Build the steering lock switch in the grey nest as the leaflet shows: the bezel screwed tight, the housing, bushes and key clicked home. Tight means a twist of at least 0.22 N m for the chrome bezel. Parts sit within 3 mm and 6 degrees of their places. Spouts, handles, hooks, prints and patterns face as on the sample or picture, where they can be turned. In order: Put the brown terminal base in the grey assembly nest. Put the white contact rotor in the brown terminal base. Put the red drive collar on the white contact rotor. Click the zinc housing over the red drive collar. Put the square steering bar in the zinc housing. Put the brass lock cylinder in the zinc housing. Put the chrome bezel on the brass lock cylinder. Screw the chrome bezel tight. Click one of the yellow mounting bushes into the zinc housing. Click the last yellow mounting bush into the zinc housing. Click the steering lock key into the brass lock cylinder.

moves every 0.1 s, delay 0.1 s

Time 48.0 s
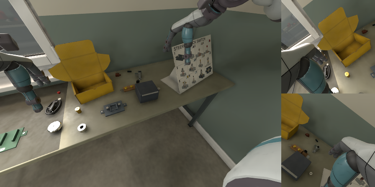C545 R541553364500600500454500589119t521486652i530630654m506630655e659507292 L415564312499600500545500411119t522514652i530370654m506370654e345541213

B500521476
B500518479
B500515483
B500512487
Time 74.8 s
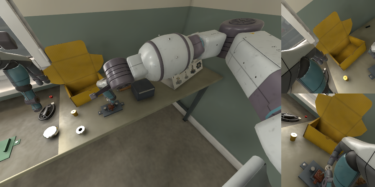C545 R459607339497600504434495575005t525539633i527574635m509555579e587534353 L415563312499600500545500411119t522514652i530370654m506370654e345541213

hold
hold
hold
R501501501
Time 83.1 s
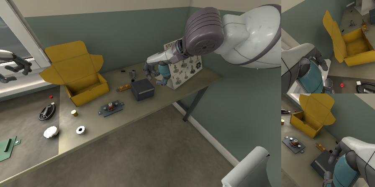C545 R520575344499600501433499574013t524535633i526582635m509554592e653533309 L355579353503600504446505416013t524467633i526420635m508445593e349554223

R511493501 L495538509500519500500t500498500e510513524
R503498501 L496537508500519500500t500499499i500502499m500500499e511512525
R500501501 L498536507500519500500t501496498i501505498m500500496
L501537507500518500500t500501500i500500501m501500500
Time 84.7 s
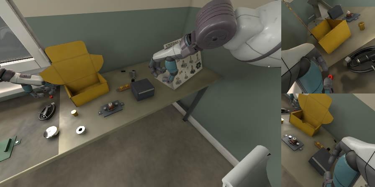C545 R523573344500600500433500574013t524535633i526582635m509554592e655534307 L357619362505600502411506455011t524464633i526420635m509446593e362567247

L503518504
L501515501
L500509499
hold
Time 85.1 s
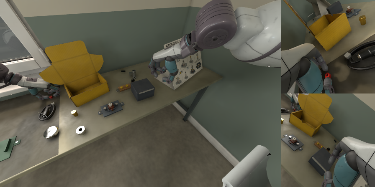C545 R523573344500600500433500574013t524535633i526582635m509554592e655534307 L358623363505600503411506455010t523464633i526420635m509446593e363570248

Lt501500501
hold
Lt501498501i500502500
L500502500t501496500i501505500
hold
Lt500497500i500505500
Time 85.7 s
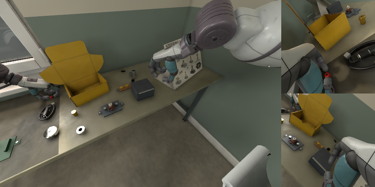C545 R523573344500600500433500574013t524535633i526582635m509554592e655534307 L358623363505600503411505455006t524461633i527423635m509446593e363570248

Li500505500
Lt500498501
Lt500501500i500500499
Lt500499499i500502499m500500497
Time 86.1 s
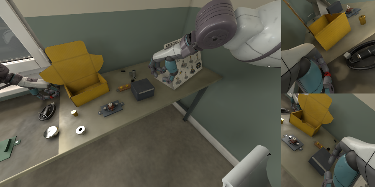C545 R523573344500600500433500574013t524535633i526582635m509554592e655534307 L358623363505600503411505455003t524459633i527427635m509446593e363570248

Li501502498m500501496
Lt501497499i501504499m500500496
Lm500500496
Lm500500496
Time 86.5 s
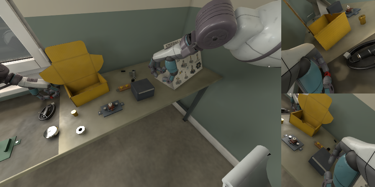C545 R523573344500600500433500574013t524535633i526582635m509554592e655534307 L358623363505600503411505455002t524459632i527427635m509446588e363570248

Lm500500496
L500499499t500496499m500500496
L500491491500499499500i500503499m500500496
L500483480501498499500
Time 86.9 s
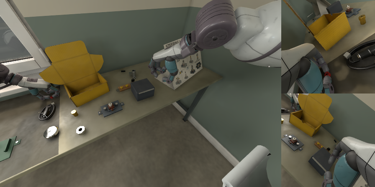C545 R523573344500600500433500574013t524535633i526582635m509554592e655534307 L358623362505600502411505455002t524459632i527427635m509446583e362570246

L496482464502496498500i500504498m500499497
L496487452502495498500e474502440
L505489449501494497500e476501434
L520486455501493497500e481499438
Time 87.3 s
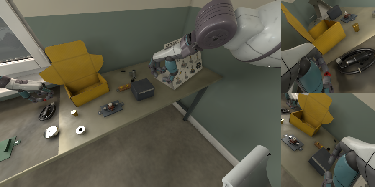C545 R523573344500600500433500574013t524535633i526582635m509554592e655534307 L358616345507600505415508449002t524459632i527428635m509445580e353571224

L535483466500493498500e487498450
L544479477500494499500e491495463
L549478486499495499500e494493477
L550477491499495499500
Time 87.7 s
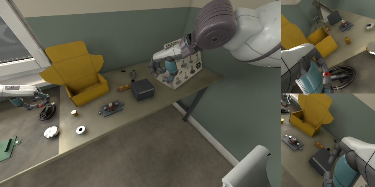C545 R523574344500600500433500574013t524535633i526582635m509554592e655534307 L372610334507600506419509442002t524459632i527428635m509445580e348569207

L550477491499495500500
L550478490499495500500
L550484490500494499500
L551491493500494499500e499497498
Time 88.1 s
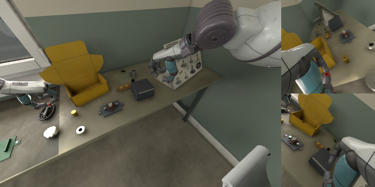C545 R523574344500600500433500574013t524535633i526582635m509554592e655534307 L392601330505600505424507436002t524459632i527428635m509445580e347566204

L553498501499494499500e501499509
L554501509499494500500
L555504511499493500500
L555506510500493500500
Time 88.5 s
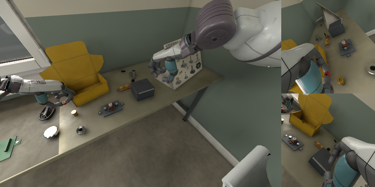C545 R523574344500600500433500574013t524535633i526582635m509554592e655534307 L414600331505600505430506429002t524459632i527428635m509445580e348567211

L554507509500493500500
L554507509500494500500e510508531
L554505511500494500500e512507535
L554503512500494500500e514507538
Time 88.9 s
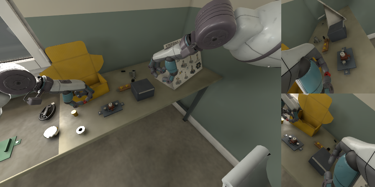C545 R523574344500600500433500574013t524535633i526582635m509554592e655534307 L436603335504600504437506422002t524459632i527428635m509445580e353571224

L552502511500494500500
L547504508500494500500
L533510506501496500500t502496499i501504499m500499499
L519514504501497500500
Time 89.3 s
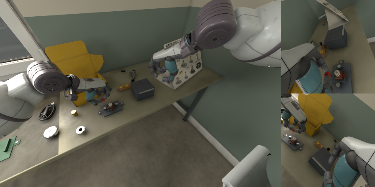C545 R523573344500600500433500574013t524535633i526582635m509554592e655534307 L456604338503600504444505417002t524459632i527428635m509445579e359575238

L507511503
hold
hold
hold
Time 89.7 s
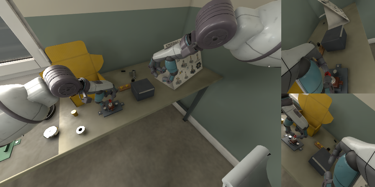C545 R523573344500600500433500574013t524535633i526582635m509554592e655534307 L459607340503600505446506416003t525459633i527428636m509444579e361577239

L499501500499500501500
L498503500498500502500
L498504500497500503500
L499504500497500503500
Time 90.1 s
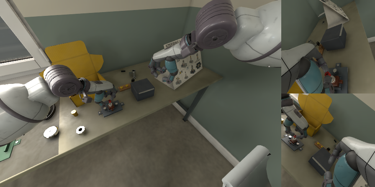C545 R523573344500600500433500574013t524535633i526582635m509554592e655534307 L459609339501600503446503416003t525459633i527428636m509444579e361576240

L499504500498500503500
L500505500
L500505500
L500505500
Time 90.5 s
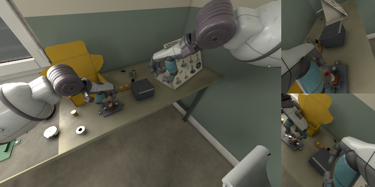C545 R523573344500600500433500574013t524535633i526582635m509554592e655534307 L458610339498600501446500416003t525459633i527428636m509444579e361576241

L500505500
L500506500
L500506500
L500505500
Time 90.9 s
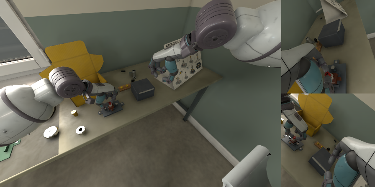C545 R523573344500600500433500574013t524535633i526582635m509554592e655534307 L458613339498600501446500416003t525459633i527428635m509444579e362577241

L500504500
L500500500
hold
hold
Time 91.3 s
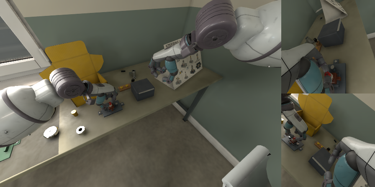C545 R523573344500600500433500574013t524535633i526582635m509554592e655534307 L458613339498600501446500416003t525459633i527428635m509444579e362577241

hold
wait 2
Lt500497499
L500501500t500499500i500502499
Lt501500500i500500501
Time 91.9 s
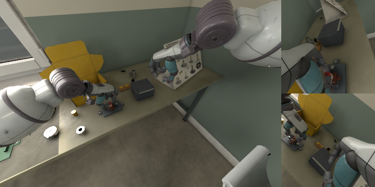C545 R523573344500600500433500574013t524535633i526582635m509554592e655534307 L458613339498600501446500416003t525459633i527428635m509444579e362578241

Lt500501500i500499500
hold
Lt500501500i500499500
L500500500t500501500i500498500
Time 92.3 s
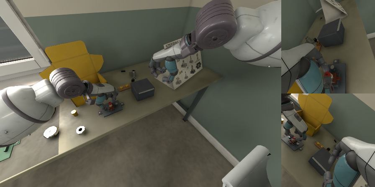C545 R523573344500600500433500574013t524535633i526582635m509554592e655534307 L458613339498600501446500416005t525461633i527426636m509444579e362578240

Lt500505500i499493499m500500501
Li499493500m500501506
Lt499500500i499498500m500502509
R506500503 L500495500t499501500i499498500m500502509
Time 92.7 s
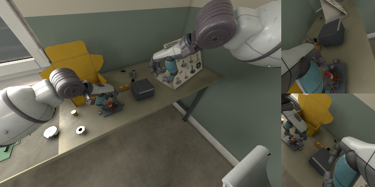C545 R523573344500600500433500574013t524535633i526582635m509554592e655534307 L458613339498600501446500416012t525465633i526420635m509445583e362578240

R515500508 L500488500t499505500i499495500m500500507
R523501512 L504481511t500509502i499492500m500500505
R526501514 L510479526t500506500
R524501514 L515483542500501499500t500502500
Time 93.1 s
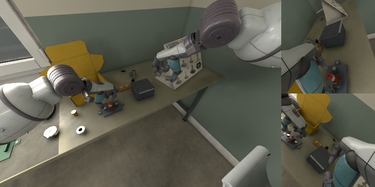C545 R530574348500600501433500574013t524535633i526582635m509554592e660536300 L459608342498600501446500416020t524471634i525414635m509446592e364575246

R519501512 L518490551
R512500507 L518494555501500499500e528494542
R505500502 L519496556e529492541
L519496556502500499500
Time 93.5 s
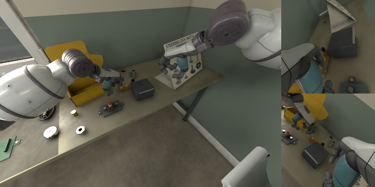C545 R537574351500600500433500574013t524535633i526582635m509554592e662538295 L466604363500600501445500416021t524471633i525412635m509446592e375572263

L519497556
L519496557
L519496557502500500500
L519497556
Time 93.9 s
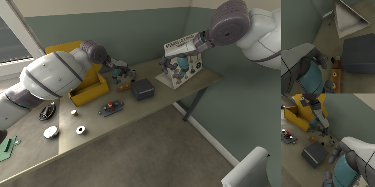C545 R537574351500600500433500574013t524535633i526582635m509554592e662538295 L475602386501600501445501416021t524471633i525412635m509446592e390570279

L519497556502500499500e542489533
L518497555
L517498552
L514503543503499500500
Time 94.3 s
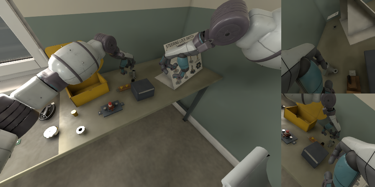C545 R537574351500600501433500574013t524535633i526582635m509554592e662538295 L482600408502600501445502417021t524471633i525412635m509446592e409565293

L510509530
L504511516
L501506506
L500502501501500500500
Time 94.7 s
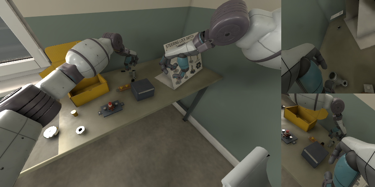C545 R537574351500600500433500574013t524535633i526582635m509554592e662538295 L486603419502600503445504416022t524471633i525412635m509446592e418565297

hold
hold
L502507502
L506518506
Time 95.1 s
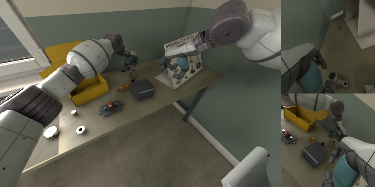C545 R537574351500600501433500574013t524535633i526582635m509554592e662538295 L486604420502600504445504416022t524471633i525412635m509446592e418565297

L507525507e509504503
L504526505e503499502
L501518501e498497500
hold
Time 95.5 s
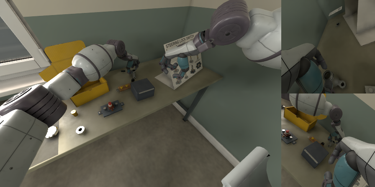C545 R537574351500600500433500574013t524535633i526582635m509554592e662538295 L488614421502600504445504416022t524471633i525412635m509446592e420566298

hold
L500500500
hold
hold
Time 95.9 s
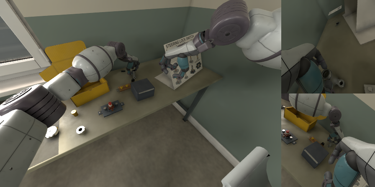C545 R537574351500600500433500574013t524535633i526582635m509554592e662538295 L488614421502600504445504416022t524471633i525412635m509446592e420566298

Lt500498500i500502500
Lt500495500i501505500
Li501505500
Li501505500
Lt500503500i500505500
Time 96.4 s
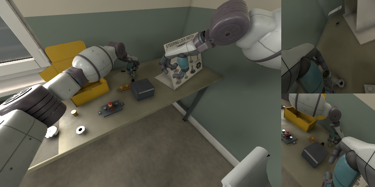C545 R537574351500600500433500574013t524535633i526582635m509554592e662538295 L488614421502600504445504416015t524467634i526418635m509446592e420566298

Li500501500
Lt500498499i500503499m500500499
Li501503499m500500498
Lt501496499m500500497
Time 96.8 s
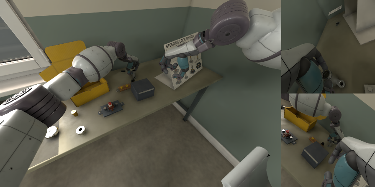C545 R537574351500600500433500574013t524535633i526582635m509554592e662538295 L488614422502600504445504416015t524468633i526420635m509446592e420566298

Lt501496499i501504499
hold
L499498499500499500500t500497499
L496490495500495500500
